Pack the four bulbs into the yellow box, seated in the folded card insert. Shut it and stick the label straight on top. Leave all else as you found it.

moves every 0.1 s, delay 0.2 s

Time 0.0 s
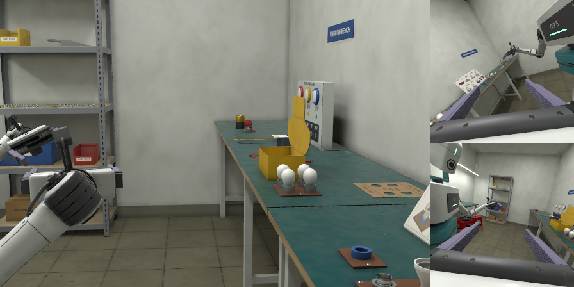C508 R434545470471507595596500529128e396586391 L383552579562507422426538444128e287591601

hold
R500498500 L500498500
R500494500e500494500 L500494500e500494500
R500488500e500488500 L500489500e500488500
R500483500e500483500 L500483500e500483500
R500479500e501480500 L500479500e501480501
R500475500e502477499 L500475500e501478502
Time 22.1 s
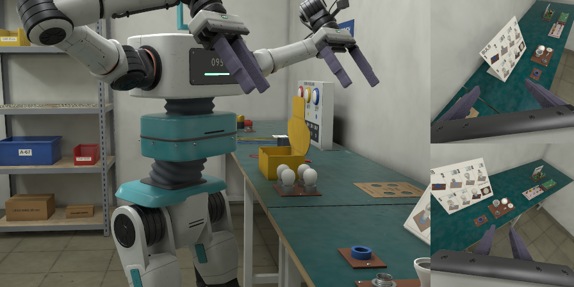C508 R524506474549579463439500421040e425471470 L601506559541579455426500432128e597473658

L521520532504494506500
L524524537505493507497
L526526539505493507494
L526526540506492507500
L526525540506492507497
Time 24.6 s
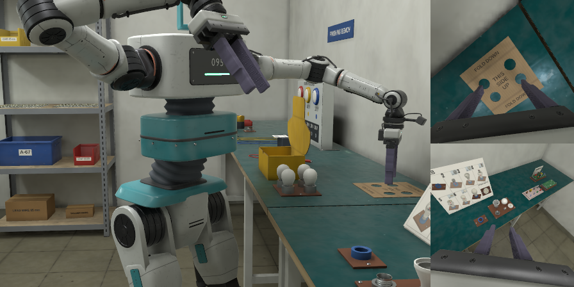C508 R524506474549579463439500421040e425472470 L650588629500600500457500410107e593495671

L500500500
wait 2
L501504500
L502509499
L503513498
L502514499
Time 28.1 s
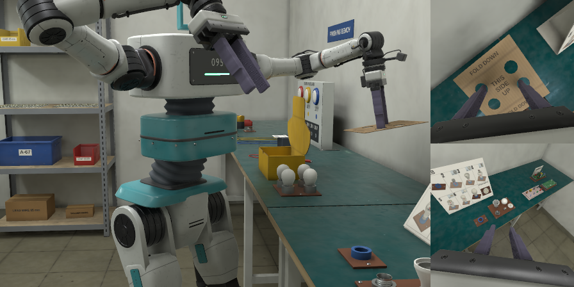C508 R524506474549579463439500421040e425471470 L635538614518598492457500410091e586492681

L476476458491513496500
L476479455490514496500e504492494
L476480454489515496500e504491494
L476480455488515496500e503491494
R500500501500500500497 L476480455489515495500e505493493
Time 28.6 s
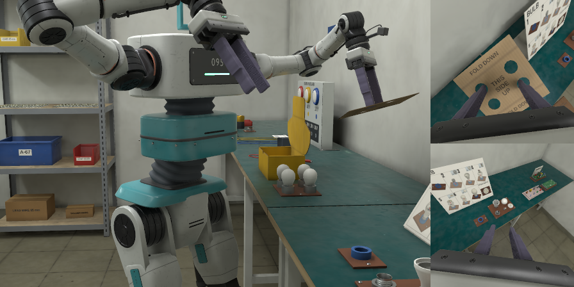C508 R524506474549579463439500421040e425471470 L622522594524593474442493419091e588488678

R503495504501498498500 L476479455489515495500
R507490509503497496500 L475480455489516496500
R512483517506494494500 L476479455489516496500
R517476524507491491500 L475479455489515495500
R519471528508490489500 L475479455488515495500
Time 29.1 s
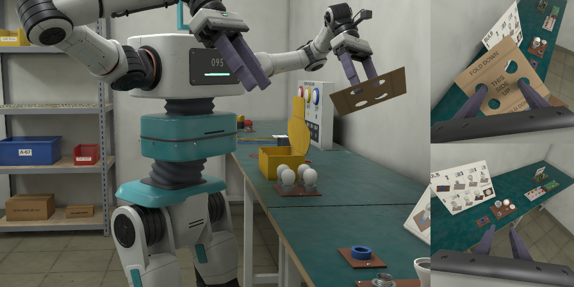C508 R526504476552578465441503419040e425471470 L609511569521584449420485441091e591484673

R520469530509490489500 L475479455488515496500
R521469530509489489500 L475478456489515496500e508490481
R521469530509489489493 L474479456489515495500e507488479
R519469530510489488500 L474478456489515495500
R519469530510489488500e504498500 L474478457489515495500
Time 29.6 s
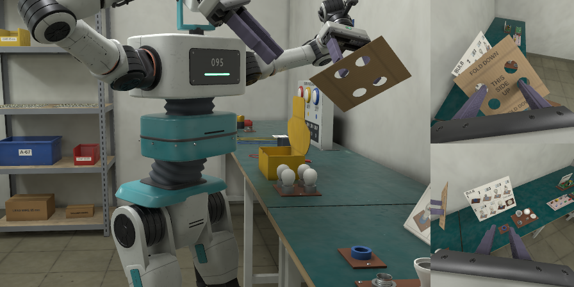C508 R536488491570570488459525412037e426470470 L595500545510570429406483470091e596479663

R518470528509490489500 L474479458489515496500
R517471526508491490500 L476480461489514496500
R513478520506493492500 L482484470491510497500
R508486513504495495500 L488490480494506498500
R503493507 L493495490497503499500
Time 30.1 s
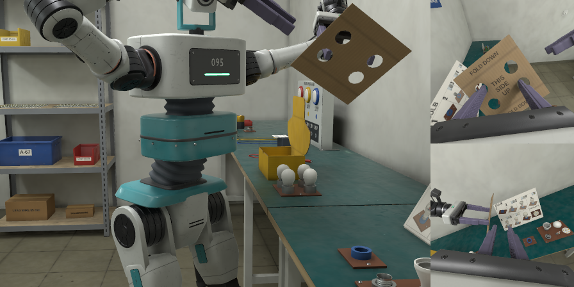C508 R546472506583555513483546413031e430469469 L581488522494554416401489500091e600475648

R501498502
R500500500500500499500
hold
hold
hold
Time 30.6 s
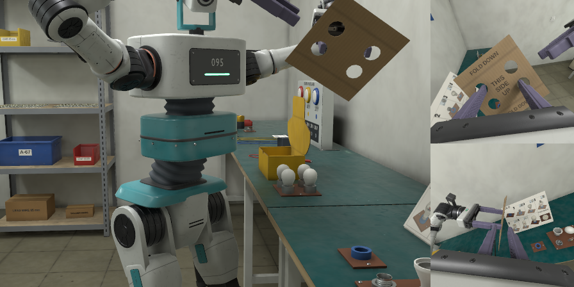C508 R548468510584550519489550414031e431469469 L577485516490550414401491506091e601474644

B496500499
B489500496
B481500494
B473500491
B465500489
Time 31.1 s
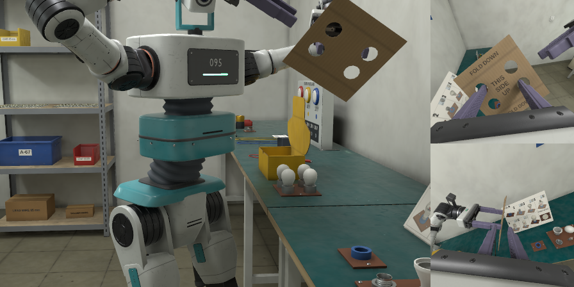C508 R546468511585550518489550414031e429469471 L575486517489550414401490507091e600475645

B458501486
B453501484
B447501482
B442501481
B438501480
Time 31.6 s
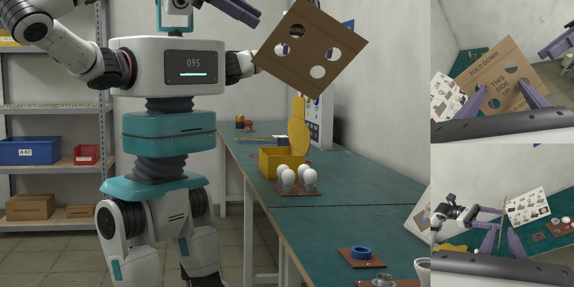C508 R526468523586550514484550415031e409469487 L555486528485550415401490512091e588475653

B435501478
L500500500 B432501477
B430502477
B429502477
B429502476
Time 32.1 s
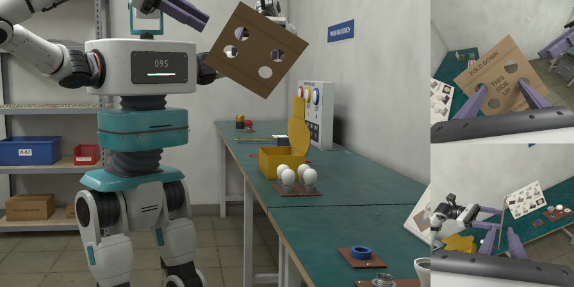C508 R494468544586550507478550416031e376469517 L524486546478550416402491520091e568474668

B430501476
B432501477
B435501479
B439501480
L501500500500501500500 B443501481
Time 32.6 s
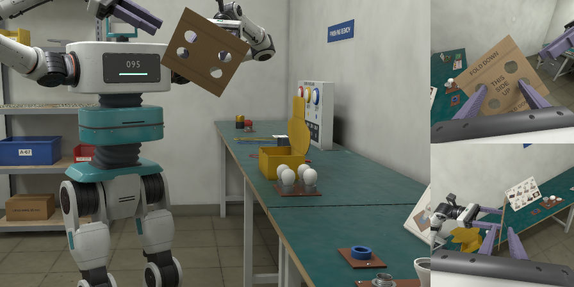C508 R463468570587550499470550419031e343469553 L493485569471550418405491529091e547474687

B448501482
B453501484
B460501487
B467500489
B474500492
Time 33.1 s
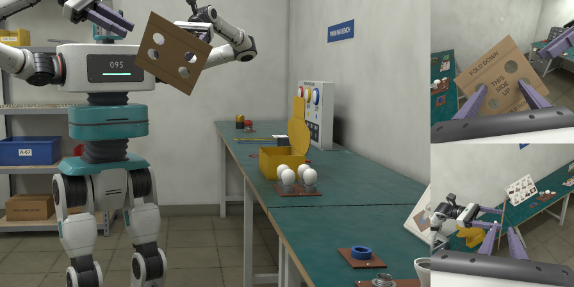C508 R441468592586550493465550421031e318469584 L470485589465550421407491536091e532475703

B482500494
B490500496
B497500500
B502500507
B505500515
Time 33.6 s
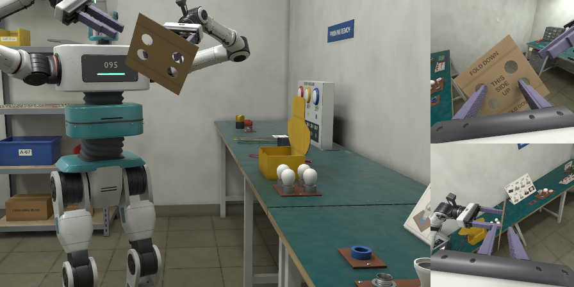C508 R433468600586550491463550422031e309469597 L463485597463550422408491538091e526475710

B507500524
R501500500 L501500501 B509500533
B511501542
R502500500 B513501549
L501500500500499500500 B515501556
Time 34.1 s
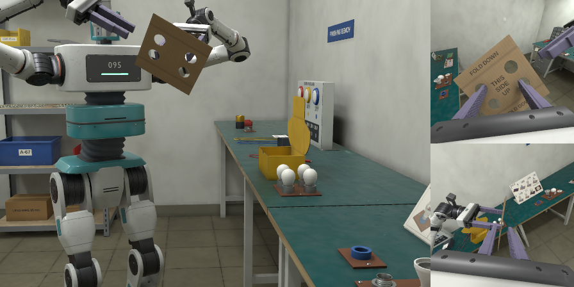C508 R443468600587550498470550419031e318469589 L473485600470550419405491530091e526475717

L501500500 B517501562
B518501568
B519501572
R500500501 B521501576
R500500501 L500500501 B522502579
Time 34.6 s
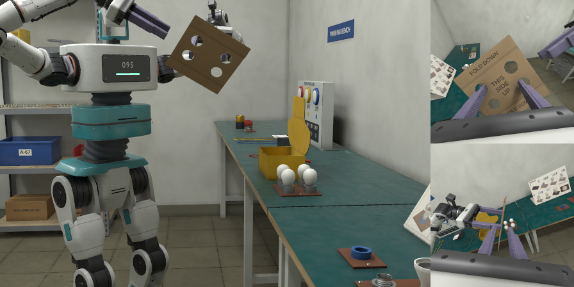C508 R471468607585550518489550414031e350469569 L500485614490550414401491506091e525475739

R501501500500499500500 B522502581
R501500501 B522502581
B522502581
B522502580
B521501577
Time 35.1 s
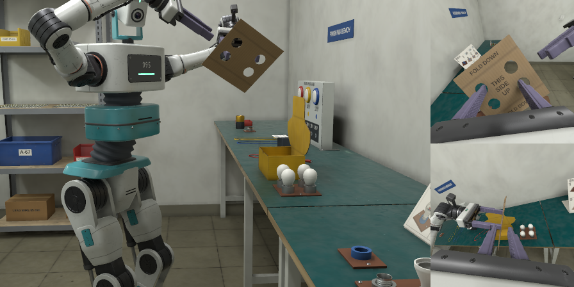C508 R503468626575550544516550415031e398469553 L529485641516550415403491476091e515475767

B520501574
B519501570
R499500500 B518501565
B516501559
L500500499 B514501552
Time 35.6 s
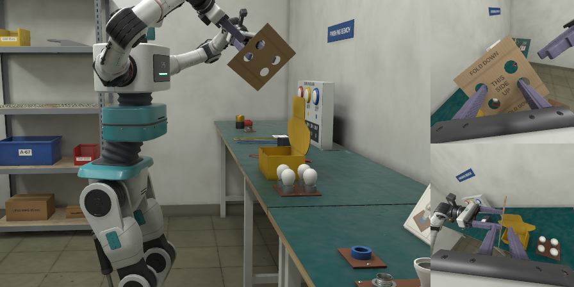C508 R524468649561550561537550422031e447469552 L546485670537550422413491452091e498475790

B512501545
R499500499 B510500537
R500500499500501500500 B508500529
B505500520
B503500511
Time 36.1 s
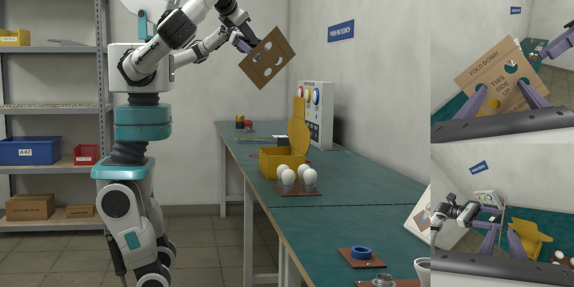C508 R537468670548550572552550431031e479469558 L554486694552550431424491436091e483475803

R499499499 L500500499
L500500498
hold
R500500500
hold
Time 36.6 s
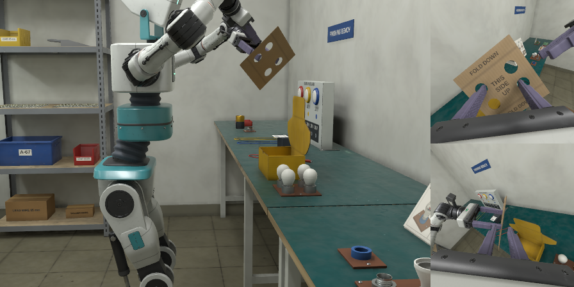C508 R538468672546550573553550432031e485469561 L554486697554550432426491434091e480475804

hold
R503503504500500500494
R506507510500500500489
R511512517
R514515522500500500488
R514516522
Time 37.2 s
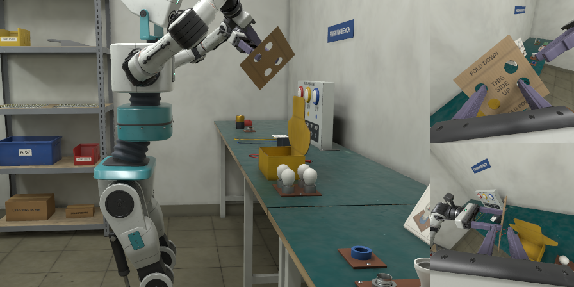C508 R540470675546550573554550432025e486469562 L554486698554550432426491434091e480474804

R512513518
R508509512
R504505507
hold
hold
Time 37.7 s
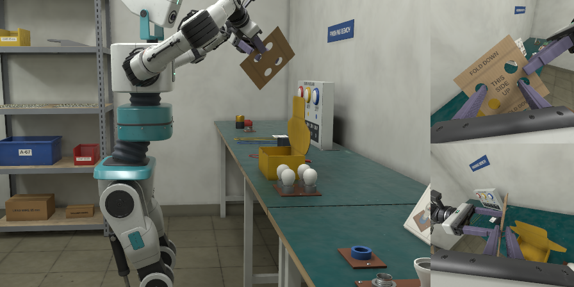C508 R546477685546550573554550432019e494469568 L554486698554550432426491434091e480474804

R500500500
R500500500500499500481
hold
hold
hold
hold
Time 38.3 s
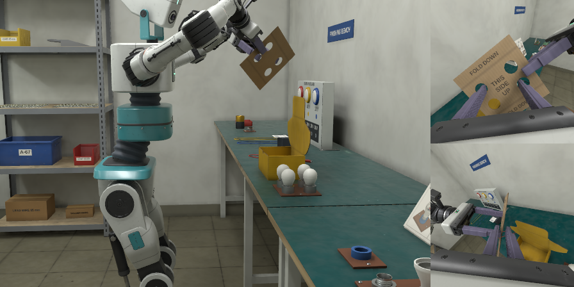C508 R546477685546550574554550432019e494469568 L554486698554550432426491434091e480475804

hold
hold
hold
L500500500500500500515
hold
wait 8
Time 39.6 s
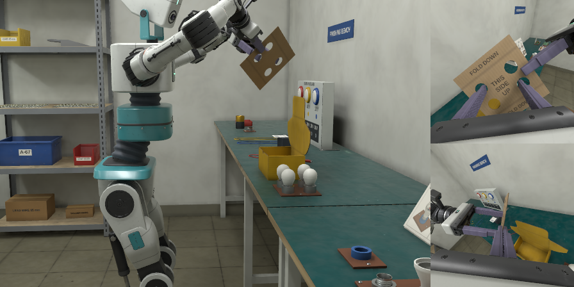C508 R546477685545550574554550433001e494469568 L554486697554550432426491434094e480475804

L498498502
L495495506
L493492507502503497504
L493491505504506492500
L495491501506508489507
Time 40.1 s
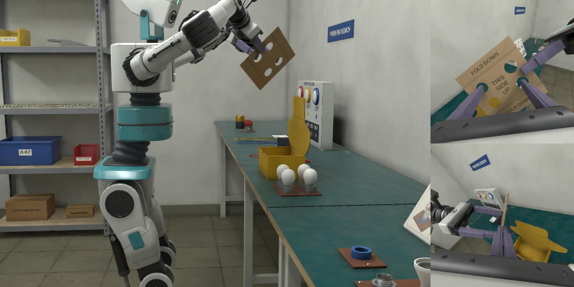C508 R546477685546550574554550432001e494469568 L553484699554550432425491434106e479475805

L496491499507510487500
L496491499508511486503
L496491499507511486500
L496491498507510486503
L496491498507510486500
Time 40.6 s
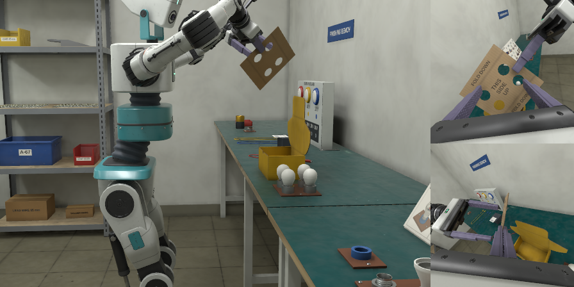C508 R546477685546550574554550432001e494469568 L550479699553546429416517449116e477476807

L496491498508510486503
L496491498508510486500
R500500500499499498500 L495491498507511487503
R501500500497497494500 L496491498507511487500
R501500500495495492500 L496491499507511486503
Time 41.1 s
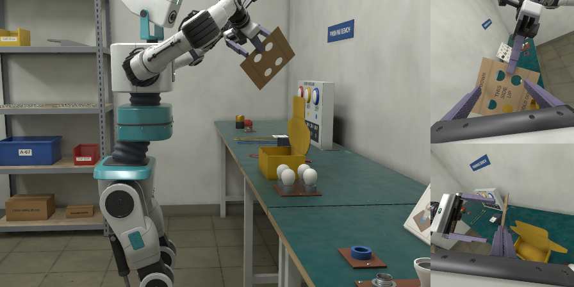C508 R546477685546550574554550432001e494469568 L548474699551543425416546470125e478477807

R500500500494493491500 L495491498507510486500
R500500500494493490500 L496493499507509487500
R500500500494494491500 L497494499506508490500e501498499
R500500500495495492500 L500497497504505494500
R500499500496495493500 L503501495501502497500
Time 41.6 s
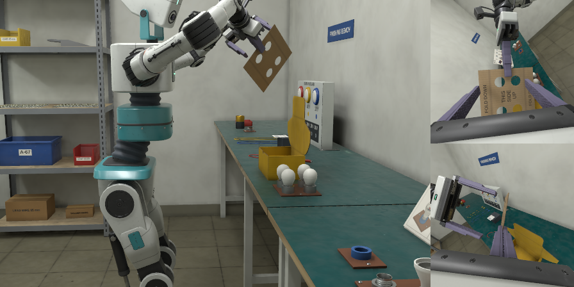C508 R546477685546550573568533435001e495469568 L546470698546541421427568492128e479478807

R500500499495494491500 L504505494
R500500500493493489500 L502506495
R500500500492492488500 L500506496
R500499501492491487500 L499506496
R499499501493491487500 L498507495
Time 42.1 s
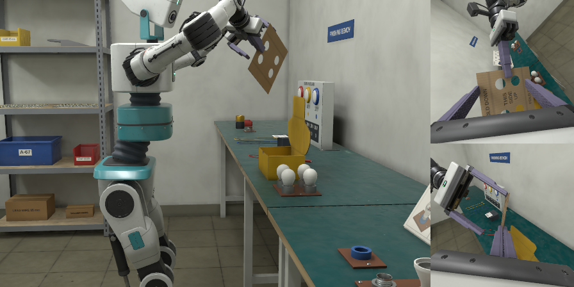C508 R546477685546550573579513441001e495470568 L547471695546540421430571496128e480478806

R498499502493491488500e499498500 L498510495
R498499502493491488500 L496513494
R498497503494491488500 L493516493
R499497503495492490500 L490519493
R500497502497494492500 L488520494
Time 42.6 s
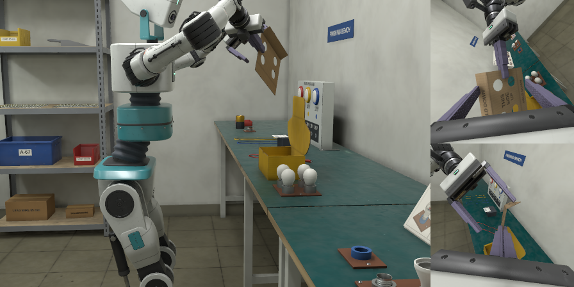C508 R546478684546551572587487453001e495470568 L545475694547539421431572494128e480479806

R501497501498496494500 L488517496
R501497501499498496500 L490512498
R501498501501500499500 L492502504
R501498501504503503500 L494488512
R503498499506506507500 L495480516501501501492
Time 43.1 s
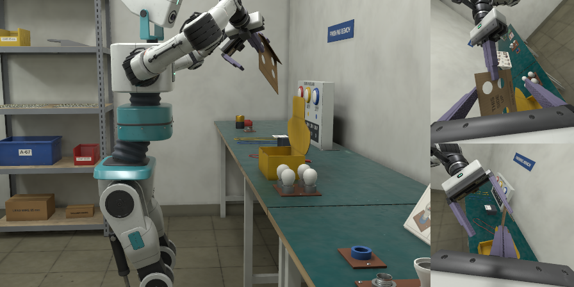C508 R546477685545551573589476462001e495470569 L541481692547539421430572495128e477481808

R502499498507508510500 L495482514
R501500499507508511500 L496491509500500500483
R500500500505506509500
R500500500505506509500 L498502500500500500488
R500500500507507511500 L498504499
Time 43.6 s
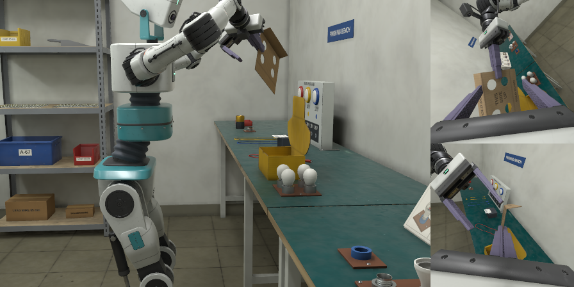C508 R546477685546550574587493451001e495470568 L538474698545540421430571496111e474481810

R500500500508509512500 L497505499500500500491
R500500500508509513500 L497506499
R500500500508509513500 L497506500500500500491
R500500500508509513500 L497505500
R500500500508509513500 L497505499500500500490
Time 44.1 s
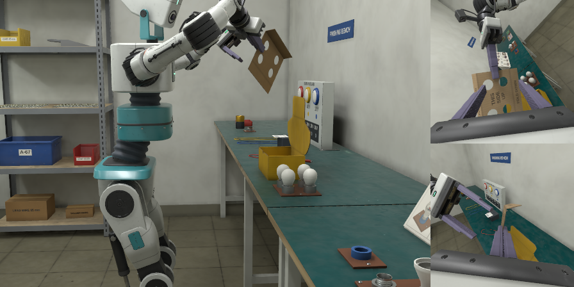C508 R546477685546550573577518439001e495470568 L537477698545540421430571496084e473482811

R500500500508509513500e497496499 L497505499
R500500500508509513500 L497505499500500501491e496498502
R500500500508509513500 L496505499
R500500500508509513500 L496505499500500500491
R500500500508509513500 L497506499
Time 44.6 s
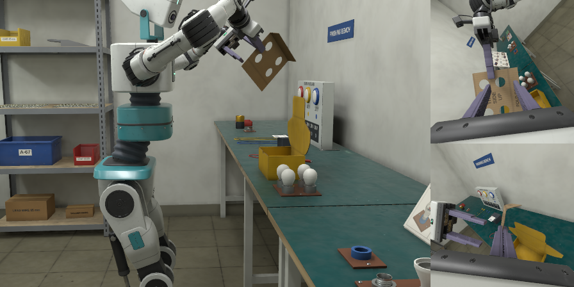C508 R546477685546550573560543433001e494468568 L535479697545541421429571496064e471482811

R500500500508509513500 L497506499500500500491
R500500500508508513500 L497505499
R500500500507507511500 L497504500
R500500500506506508500 L498504500
R500500500504504505500
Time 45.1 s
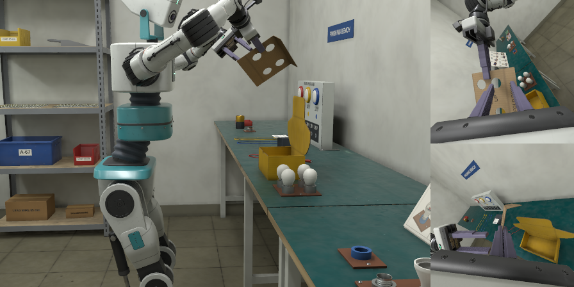C508 R546477685545550574533567434001e494468568 L533482697545540421429571496046e470483812

hold
R500500500 L500500500
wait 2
L502502495
L505505490
L506506489
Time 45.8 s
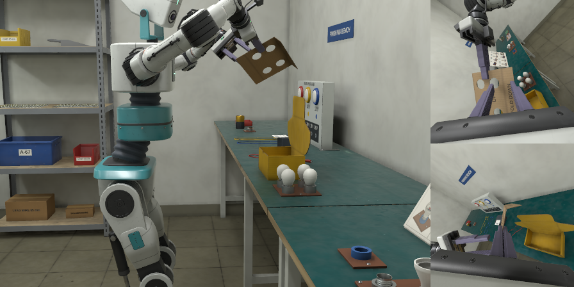C508 R546477685546550574526572436001e494468568 L533483697545540421429571496046e469483812

L506505490
L506505490
L506505489500500500495
R498500502501500501500 L507503490
L507501491499500499488
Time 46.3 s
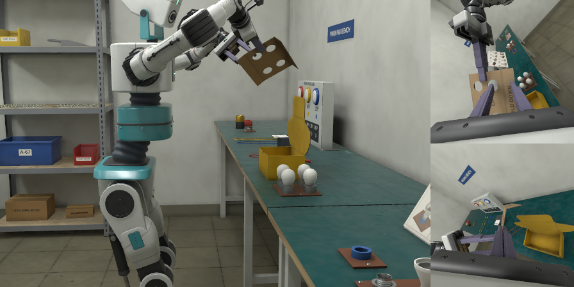C508 R547477685546550573526571435001e494468568 L536486692545541421429570496047e475482810

L506500493
L506500495499500499492
L506500497
L505499498499499499490
L503499499500499499490
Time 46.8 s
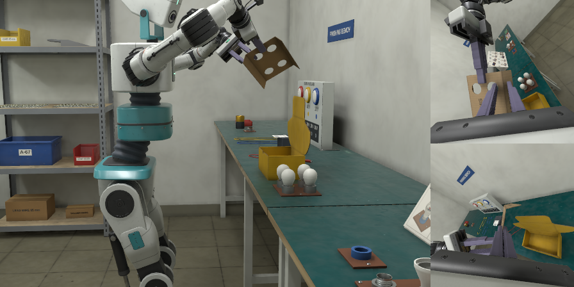C508 R547477684547551572526570434001e493468568 L538487689545541421429570497028e478482808

L501501499500500499495
hold
R496498504502499502521 L502502499500500500500
hold
R497498504
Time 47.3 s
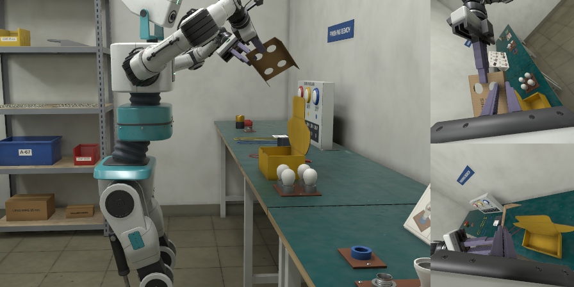C508 R547477684547550572525571434001e493468568 L538486689545540420429571496019e478482808

hold
hold
L500500499
hold
hold
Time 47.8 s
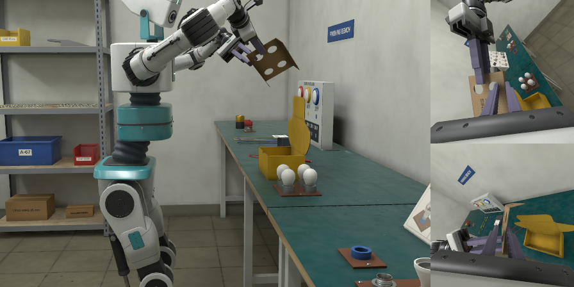C508 R546477685546550573525571435022e494467568 L539487688545541420429571496018e479482807

hold
R497498496
R494495491
R490490484 L501502499502499502500
R488488476 L503504497505498505500
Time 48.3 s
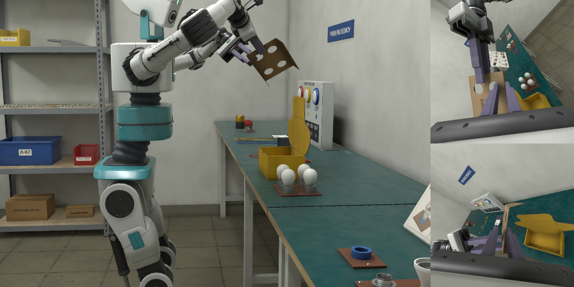C508 R546476684546550573525572435022e493468568 L539487688545541420429571496018e479482807

R486490467 L505508495508496509500
R486493460 L506511493510495512500
R487496455 L506511493512494513500
R488500452500499500503 L505511493512494513500
R490504454499500500500 L505511493512495514500e519476471
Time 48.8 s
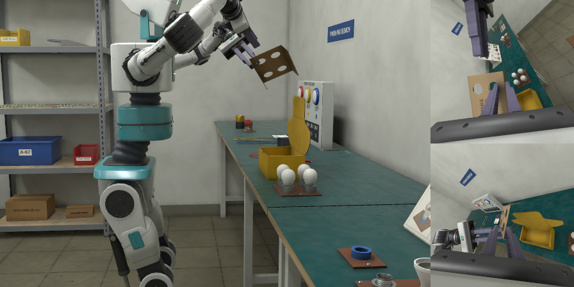C508 R539471667546550573525572435022e483472558 L541491686542557429420560500018e485477802

R494510459497500500508 L505511493512495514500
R502522471494501500500 L505511494512494513500
R511534482492503500504 L505511494512494513500
R518543491490503500500 L505511494512495513500
R522548494488503499504e504501501 L505510494512495513500
